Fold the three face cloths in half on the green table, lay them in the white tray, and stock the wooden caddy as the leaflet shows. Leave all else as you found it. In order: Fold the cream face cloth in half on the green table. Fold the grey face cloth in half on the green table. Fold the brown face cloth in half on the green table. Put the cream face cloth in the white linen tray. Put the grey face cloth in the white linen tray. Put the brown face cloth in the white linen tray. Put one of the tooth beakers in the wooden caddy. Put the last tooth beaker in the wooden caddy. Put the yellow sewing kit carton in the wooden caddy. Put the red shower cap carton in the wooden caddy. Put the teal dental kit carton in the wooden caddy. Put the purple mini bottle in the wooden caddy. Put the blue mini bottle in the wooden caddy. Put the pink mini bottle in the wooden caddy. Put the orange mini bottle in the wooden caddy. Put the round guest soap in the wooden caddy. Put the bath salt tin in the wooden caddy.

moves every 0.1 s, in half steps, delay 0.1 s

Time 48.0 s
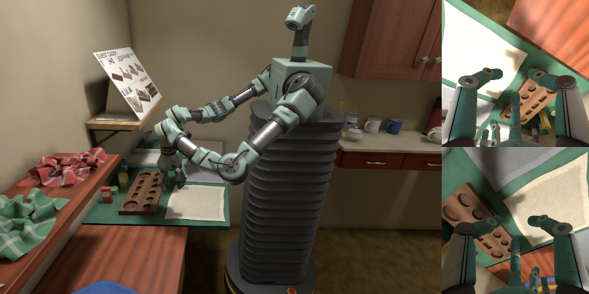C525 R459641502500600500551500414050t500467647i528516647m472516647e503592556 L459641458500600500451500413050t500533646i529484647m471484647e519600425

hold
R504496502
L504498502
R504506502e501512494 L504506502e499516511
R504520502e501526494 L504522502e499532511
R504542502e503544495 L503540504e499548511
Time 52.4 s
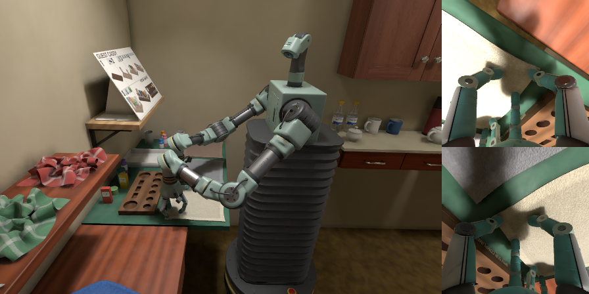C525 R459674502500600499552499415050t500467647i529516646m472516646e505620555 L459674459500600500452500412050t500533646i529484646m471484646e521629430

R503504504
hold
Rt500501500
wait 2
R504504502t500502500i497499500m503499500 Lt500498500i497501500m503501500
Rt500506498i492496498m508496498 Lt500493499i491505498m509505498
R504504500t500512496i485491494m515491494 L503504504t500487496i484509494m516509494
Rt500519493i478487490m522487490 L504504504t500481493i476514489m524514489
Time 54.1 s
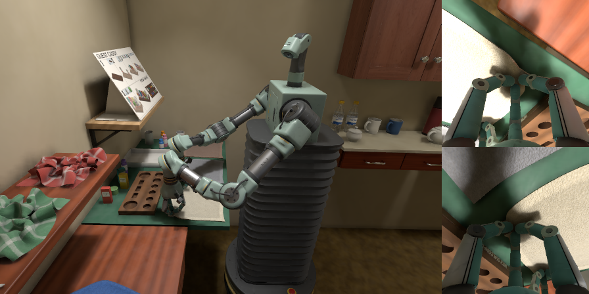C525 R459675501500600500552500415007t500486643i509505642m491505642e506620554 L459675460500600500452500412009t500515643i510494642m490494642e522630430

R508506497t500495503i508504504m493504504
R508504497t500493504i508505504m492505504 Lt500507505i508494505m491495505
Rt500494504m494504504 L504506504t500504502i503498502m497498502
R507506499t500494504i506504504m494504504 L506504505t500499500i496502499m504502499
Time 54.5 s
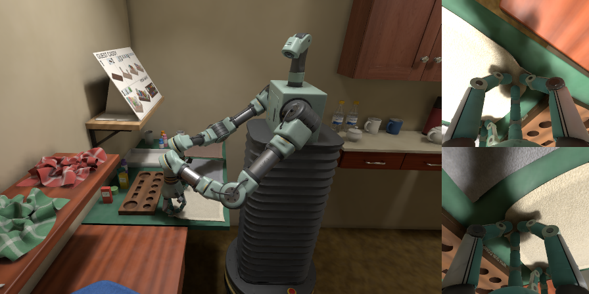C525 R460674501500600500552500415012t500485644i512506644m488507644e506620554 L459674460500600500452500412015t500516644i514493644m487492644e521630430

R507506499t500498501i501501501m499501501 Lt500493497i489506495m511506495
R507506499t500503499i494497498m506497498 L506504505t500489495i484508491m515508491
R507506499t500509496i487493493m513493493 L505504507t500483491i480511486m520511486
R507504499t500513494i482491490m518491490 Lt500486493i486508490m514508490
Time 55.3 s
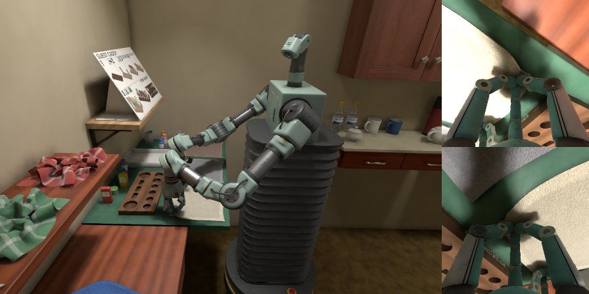C525 R460674500500600500552500414002t500488644i506503642m494503642e506620554 L460675461500600500452499412000t500512643i505498641m495498641e522630430

Rt500518490 L507504508t500483491i482510487
R509502496 L508504511
R509502496m518489486
R512502495 L508504511m518509487
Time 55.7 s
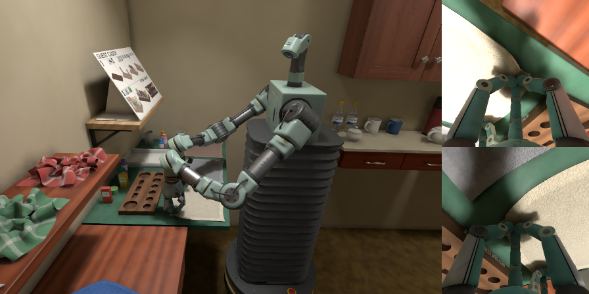C525 R460674500500600500552500414001t500488644i506503642m494503642e506620553 L460674461499600499452499412000t500512644i505498641m495498641e522630430

Lt500482490i481510486
R509504496
hold
L507504508
Lm518510486
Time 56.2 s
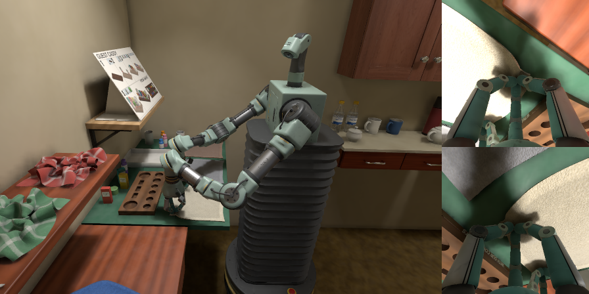C525 R460674499500600500552500415001t500488644i506503642m494503642e506620553 L460674461499600499452499412000t500512644i505498642m495498641e522630430

R508502497
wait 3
R509494500 L508494506
R512484499 L511484505
R515468501498502499500 L515468505503502499500
R517454502t500518490 L517454502m519510486
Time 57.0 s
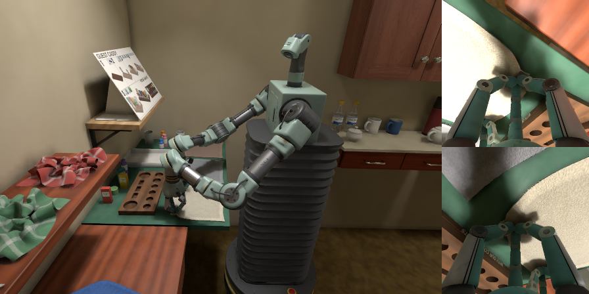C525 R461674499500600500552500415001t500488644i506503642m495504642e506621553 L461674462500600500452500412000t500511644i505498642m495498642e522630430

R522446505i481489485m518489486 L522446500i480510485
R529448505 L529448501t500486492
R533452505i480488485 L533452501e491458455
R531460505 L530460502t500503504i502497505m498497505
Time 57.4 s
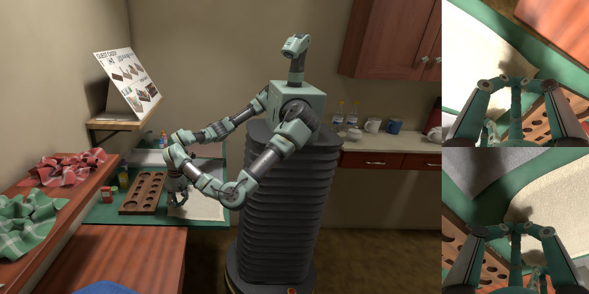C525 R464666499500600499551499414001t500489644i506504642m495504642e505620556 L464666462500600501451501413000t500508643i505498642m495499642e521626424

L521474502t500502504
Rt500518489m518488485 Lt500500502i501498503m499498503
Lt500496501i496501501m503501501
Lt500495500i496502500m504502500
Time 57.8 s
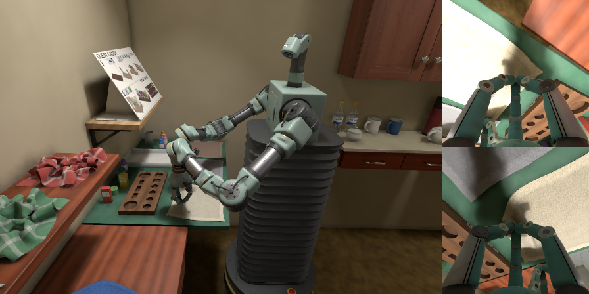C525 R468662499500600499551499414001t500489644i506504643m495504642e503619559 L468662462500600501451501413002t500510647i508496647m492496647e520621418

Li497502499m503502499
Lt500496497i494504496m506503496
R501498503497500501500 L503500504t500508500i504498499m496497499
R501502503 L500502504t500525501i521488501m479488501
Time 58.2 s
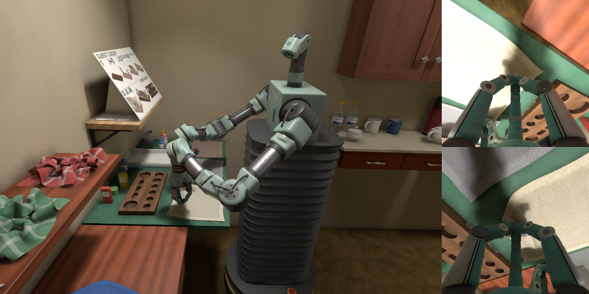C525 R468662499500600499551499414001t500489644i506504643m495504642e503619559 L468662462500600501451501413000t500509647i507496647m493496647e520621419

R498504504496500500500 L499504506t500534501i532481500m468481500
R498504504496500500500 L498504508t500526499i529483499m472484500
R498504504494500499500 L499506506t500517498m482490499
R498504504493500501500 L499506506
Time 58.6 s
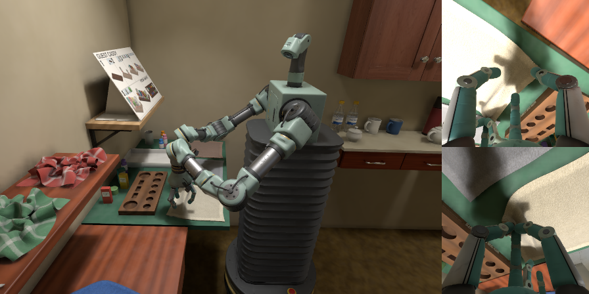C525 R467663500500600497551497414001t500489644i506504643m495504642e504620559 L467663463500600501451501413064t500540648i535480647m465480647e520621419

R498504504 L499506506
R498504504495500502500 L499504506
R498504504496500500500 L499504506
R498504504496500500500 L499504506
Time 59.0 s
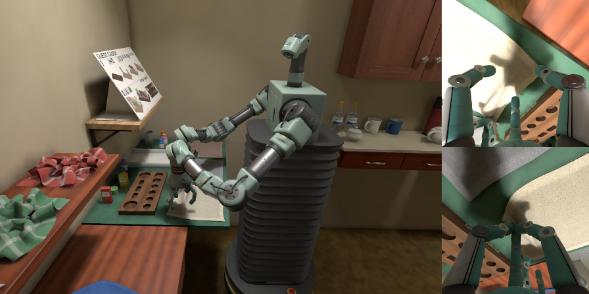C525 R466664500500600494551495414001t500489644i506504643m495504642e505621560 L467664463500600501451501413076t500546647i540477646m460477647e520622421

R498504504496500500500 L498504508
R496504503496500500500 L496504507
R498504504494500499500 L497504505
R496502503493500501500 L497504505
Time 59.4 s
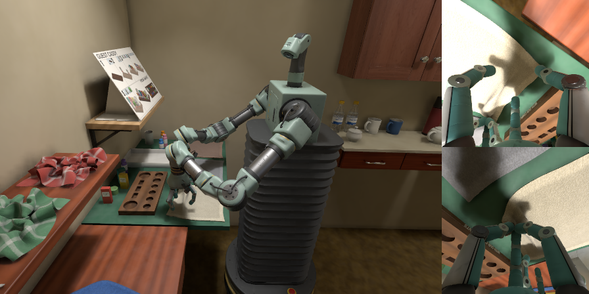C525 R465665500501600491551492415001t500489644i506504643m495504642e506623561 L466666464500600501451501413076t500546647i540477646m460477647e520624422

R498504504 L499504506
R498504504495500502500 L499504506
R499504502496500500500 L499504506
R498504504494500499500 L497504505497500501500
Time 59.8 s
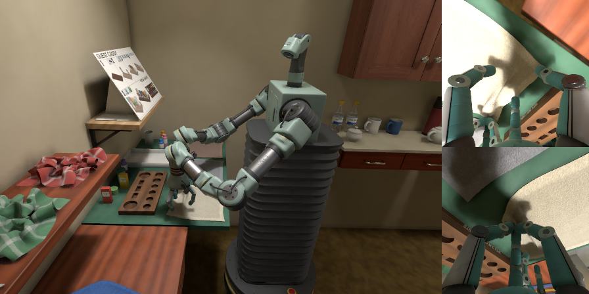C525 R465667500500599488551489415001t500489644i506504643m495504642e507624562 L465667465500600501451501413076t500546647i540477646m460477647e520624424

R496502503 L498504508
R498504504494500499500 L498506508
R498504504 L499504506
R498504504495500502500 L497504505
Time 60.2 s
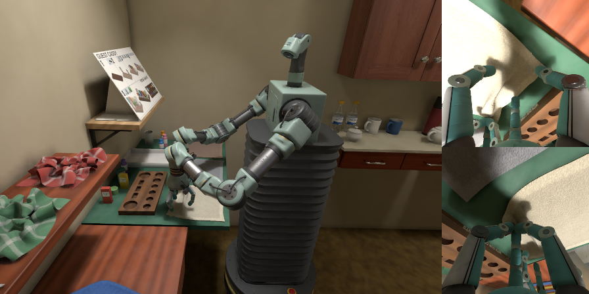C525 R464668500501599485551486415001t500489644i506504643m495504642e507625562 L464669466500600500451500413076t500546647i540477646m460477647e520625425

R497502501495500502500 L497504505
R496502503495500502500 L499504506
R499504502494500499500 L499506506
R498504504 L499504506
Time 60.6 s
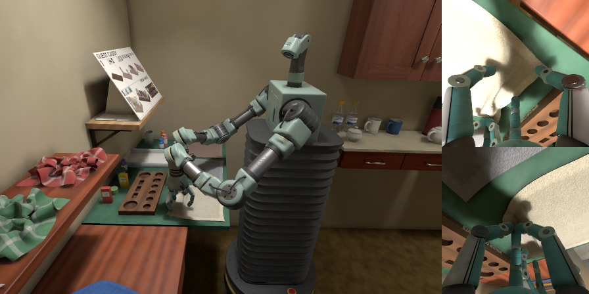C525 R463669500500598482551485416001t500489644i506504643m495504642e508626563 L464670466500600500451500413076t500546647i540477646m460477647e520626426

R501502503496500500500
hold
hold
hold
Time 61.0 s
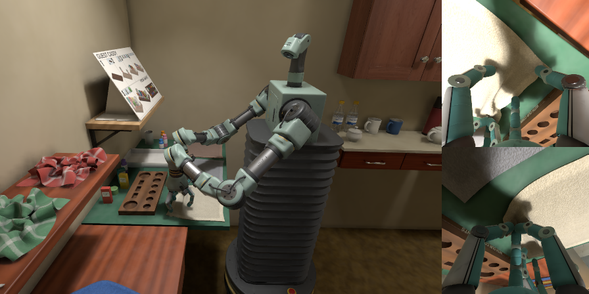C525 R463669500500598480551483416001t500489644i506504643m495504642e508626564 L463670467500600500451500413076t500546647i540477646m460477647e520626427

L504498502
L504500502
L502504501
L501504503
L502506501
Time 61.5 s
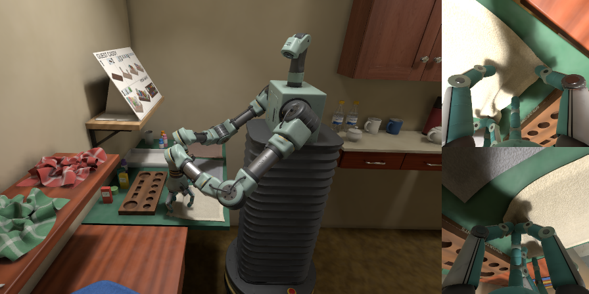C525 R463669500500598480551483416001t500489644i506504643m495504642e508626564 L464671467500600500451500413076t500546647i540477646m460477647e520627427

L502506501
L502506501
L503506504
L503506504
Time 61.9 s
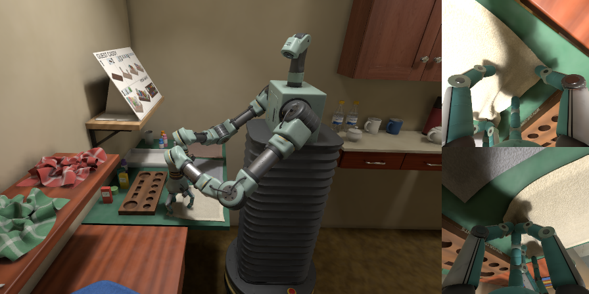C525 R463669500500598480551483416001t500489644i506504643m495504642e508626564 L463673467500600500451500413076t500546647i540477646m460477647e520628428

L504506502
L504506502
L504506502
hold
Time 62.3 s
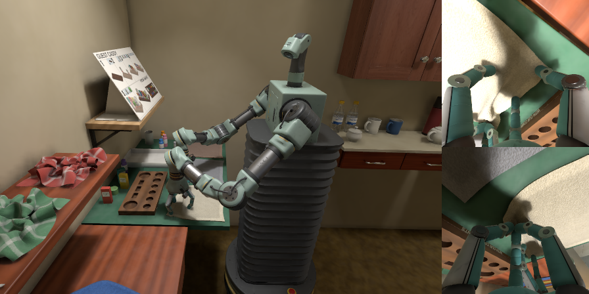C525 R463669500500598480551483416001t500489644i506504643m495504642e508626564 L463674467500600500451500413076t500546647i540477646m460477647e521628428

Li500500501m499499500
L504504502
hold
L504502502
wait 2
Lt500499500i499500500m501500500
Lt500496499i494503499m505503499
Lt500492499i490506499m510506499
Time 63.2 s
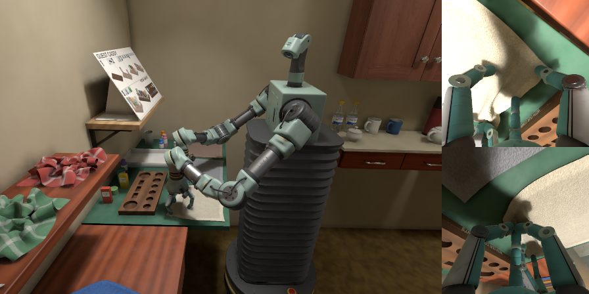C525 R463669500500598480551483416001t500489644i506504643m495504642e508626564 L463674467500600500451500413075t500545646i540477647m461477646e521628428

Lt500490499i487507498m512507498
L504502502t500489498i485508497m515508497
L504502502t500491499m512507498
Li493504499m507504499
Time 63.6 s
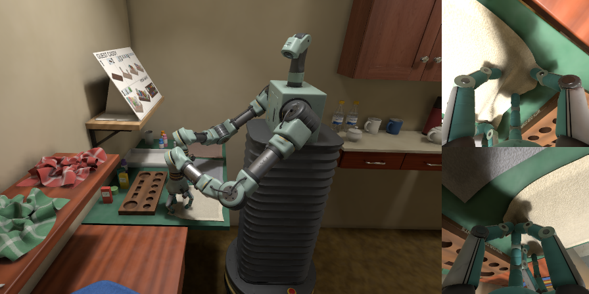C525 R463669500500598480551483416001t500489644i506504643m495504642e508626564 L463674467500600500451500413052t500536645i529483645m471484644e521628428

L504502504t500499501i499500501m500500501
Lt500504501i506497502m494496502
Lt500507501i509495502m491495502
Lt500507501i510494502m490494502
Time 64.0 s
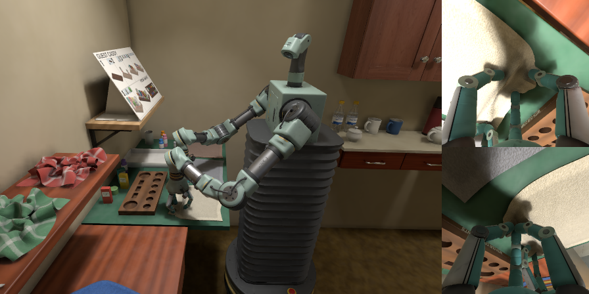C525 R463669500500598480551483416001t500489644i506504643m495504642e508626564 L463674467500600500451500413048t500534645i527485645m474485645e521628428

Lt500507501i510494502m490494502
Lt500506501i509494502m490494502
Lt500506501i509494502m490494502
Lt500503501i507495502m492496502
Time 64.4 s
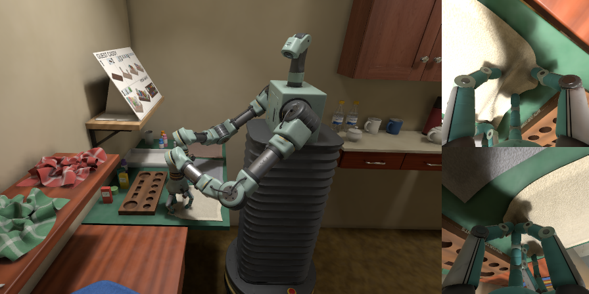C525 R463669500500598480551483416001t500489644i506504643m495504642e508626564 L463674467500600500451500413060t500540646i532482646m468481646e521628428

Lt500502501i507495502m493496502
Lt500498500i498501500m502501500
Lt500494499i493504499m507505499
Lt500490498i488507497m512507497
L505502503t500486497i482510495m518510495
L505502503t500485496i480511493m520511493
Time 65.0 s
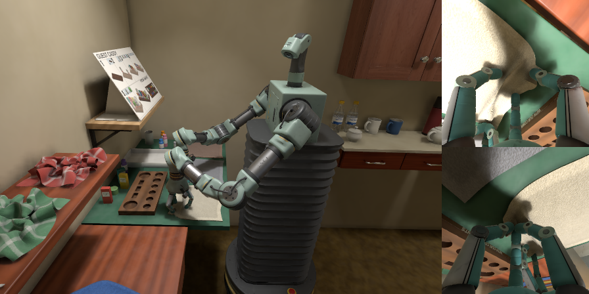C525 R463669500500598480551483416001t500489644i506504643m495504642e508626564 L463674467500600500451500413043t500532645i524486644m475486644e521628428

L504502504t500489497i487507496m513508496
Lt500494500i496503500m504503500
L504500504t500499502i502499503m498499503
Lt500501502i503498503m496498503
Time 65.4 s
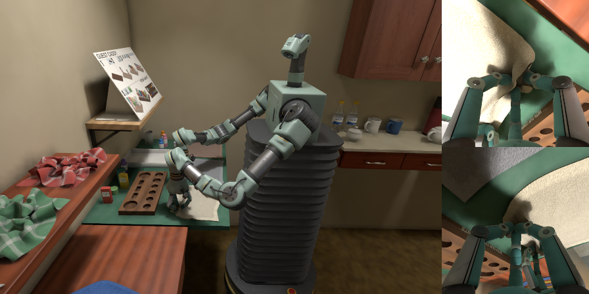C525 R463669500500598480551483416001t500489644i506504643m495504642e508626564 L464675467500600500451500413021t500523643i514492642m486492641e521629429

L504502504i503498503m496498503
R501498503 Lt500501501i503498502
Li503498502m496498502
Lt500502501i504498502m496497502
Lt500504501i506496502m494496502
Lt500507502i510494503m491494503
Lt500509502i512493503m489493503
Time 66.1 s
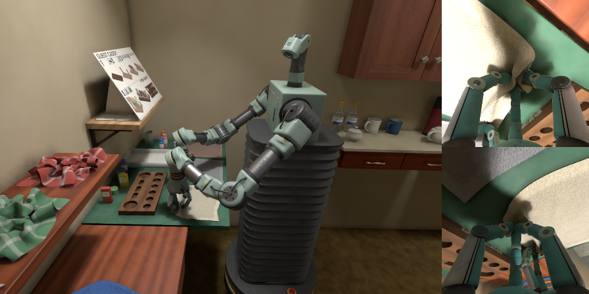C525 R463669500500598480551483416001t500489644i506504643m495504642e508626564 L464674468499600500451499413026t500524645i517490644m483490644e521629429

Lt500509502i512493503m489493503
Lt500510502i512493502m488493503
L504502502t500509502i512493502m488493503
Lt500508502i512493502m488493503
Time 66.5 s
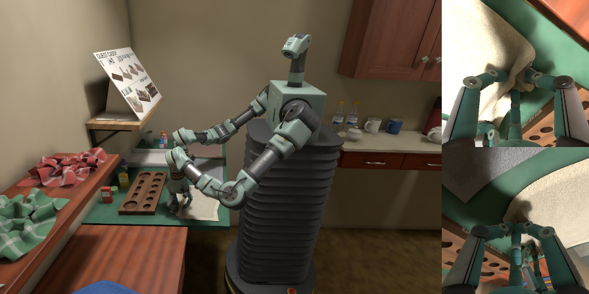C525 R463669500500598480551483416001t500489644i506504643m495504642e508626564 L464674468500600500451500413038t500529645i522487645m478487645e521629429

Lt500505502i509494502m490494503
Lt500499501i499500501m501500501
Lt500494498i491505498m508504498
Lt500490497i485508496m513508496
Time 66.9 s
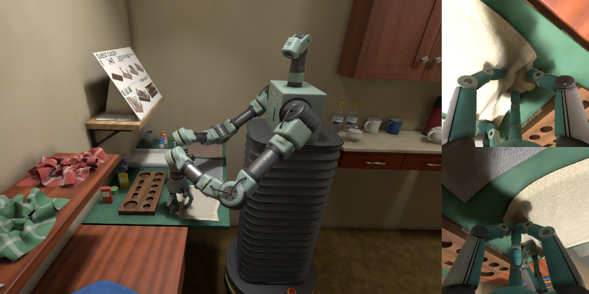C525 R463669500500598480551483416001t500489644i506504643m495504642e508626564 L464674468500600500451500413046t500531646i528484646m475485646e521628429

L505504503t500487495i482510493m517510493
Lt500489496i485508494m515508494
Lt500492498i491505497m509505497
Lt500496500i497502500m503501500
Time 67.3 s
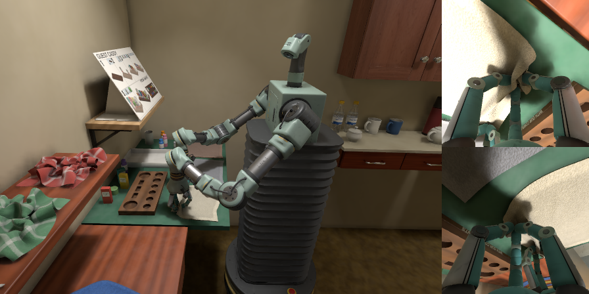C525 R463669500500598480551483416001t500489644i506504643m495504642e508626564 L464675468500600500451500413015t500520642i512493640m489494640e521629429

L503500504t500499501i501500502m499499502
L503502504t500501502i503499503m497498503
Li504498503m496498503
Lt500502502i504498503m495497503
Li504498502
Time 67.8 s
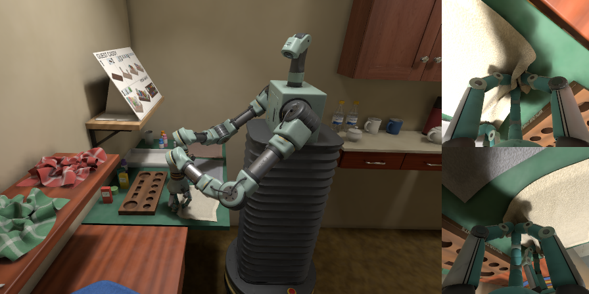C525 R463669500500598480551483416001t500489644i506504643m495504642e508626564 L464674468500600500451499413017t500519644i514492643m488493643e521629429

Lt500503502i505497502m494497503
Li506497503m494496503
L504502504t500504502i506497503m493496503
Li504498503m495497503
Lt500500501i499500501m500500501
L504504504t500496499i495502498m505503499
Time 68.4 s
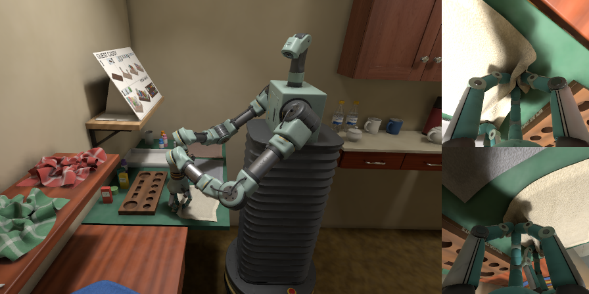C525 R463669500500598480551483416001t500489644i506504643m495504642e508626564 L464674468500600500451499413020t500520645i515492645m485492644e521629429

Lt500494498i493504497m507504497
L504502504t500492497i491505496m509505496
Lt500491496i490505495m510505495
Lt500489495i488506493m511506494
L504502504t500487494i485508491m514507492
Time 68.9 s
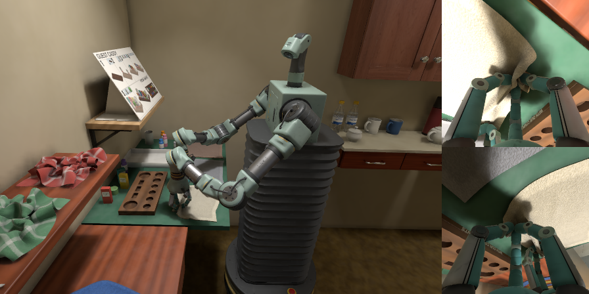C525 R463669500500598480551483416001t500489644i506504643m495504642e508626564 L464674468500600499451499413011t500517644i511494643m490495642e521629429

L506502505t500485493i482509489m517509489
Lt500483491i480511486m519510487
L505502507t500482491i480511486m520510486
Li480511486
hold
L505502507
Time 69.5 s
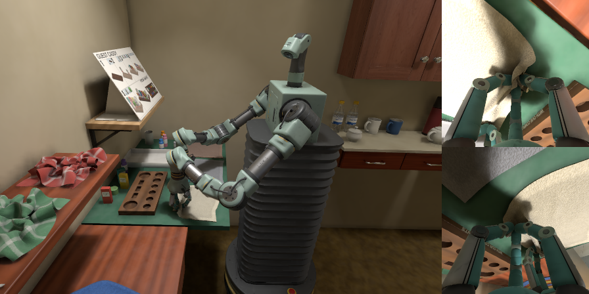C525 R463669500500598480551483416001t500489644i506504643m495504642e508626564 L464675469499600499451499413008t500515644i510495643m491496642e521629429

hold
hold
L505502507
L507502508
L506502510
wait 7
R504494502 L506494505i479511486
R506488501503500499500 L509484504
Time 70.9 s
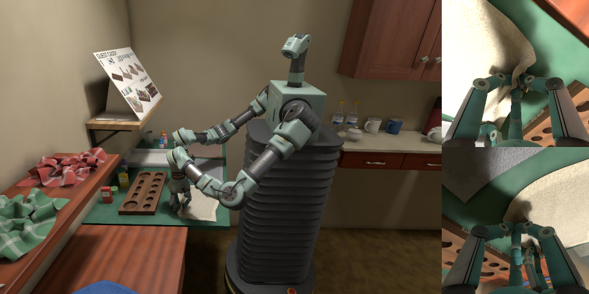C525 R463669500500598480551483416001t500489644i506504643m495504642e508626564 L465675469499600499451499413008t500515644i510495643m491496642e521629429

R509482500504500500500 L510468503504500497500
R514474498506500501500 L511454496i479511485m520511486
R520470496 L514448494t500482490m521511486
R525466495504500500500 L521448493
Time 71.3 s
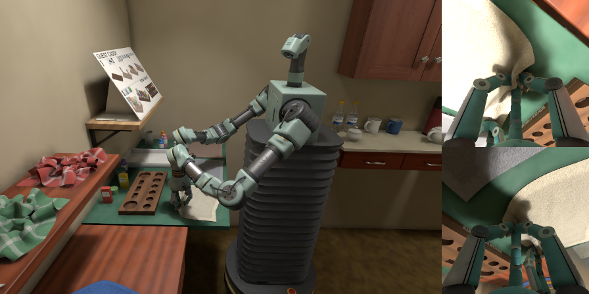C525 R464667500500598482551485416001t500489644i506504643m495504642e507625563 L466670469501600501451501413007t500515644i510495643m491496642e520625425

R530462495 L528450494
R533460496503500499500 L532452494
R538462497502500501500e494492504 L536456491500500500500
R540466496503500504500e496494504 L539462493501500503500
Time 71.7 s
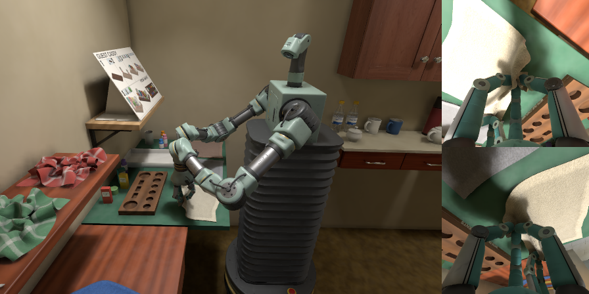C525 R468662499500599484551486415001t500489644i506504643m495504642e506623564 L470663468500600501451501413007t500514644i510495643m491496642e519621420

R545470496502500505500e499500506 L544468493501500507500
R549476496500500509500 L546474494500500509500
R553480497499500511500 L548480493499500511500e525500472
R553482497499502511500 L547482495499500511500e524502474
